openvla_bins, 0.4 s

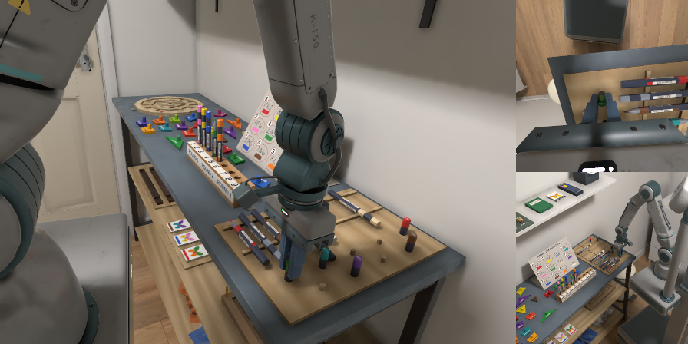R 52 148 517, -7 90 43, -49 -41 77, 13. Base. Camera 391, 7 -90 -43

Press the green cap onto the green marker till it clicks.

116 80 143 128 128 128 0 128 128 128
